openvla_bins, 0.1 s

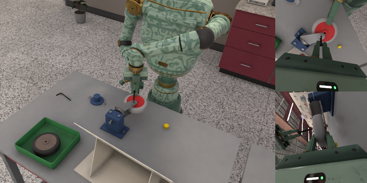R -12 28 1345, -1 69 -73, -5 73 68, 32. L -16 -10 1224, -6 77 63, 99 -3 13, 10. Base. Camera 966, 6 -77 -64

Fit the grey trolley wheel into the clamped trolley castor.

126 130 127 125 127 128 0 128 128 128 128 128 128 1 128 128 128
